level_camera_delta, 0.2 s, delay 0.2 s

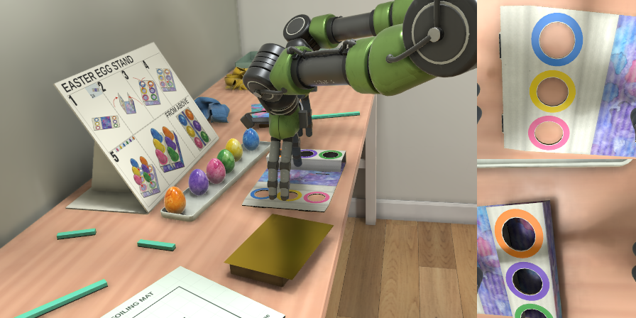R 97 406 1124, -6 99 -16, 33 17 93, 126, tips 0 -74 145, 12 73 147, -12 74 147. L 60 417 935, 0 100 2, 34 -2 94, 126, tips 0 75 146, 12 -73 147, -12 -74 147. Base. Camera 462, -3 37 93, 100 9 0

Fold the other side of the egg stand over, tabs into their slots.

R500502500500500500480t500513500i500489500m500487500 L498503494500500500482t500488500i500513499m500512500 B500500500
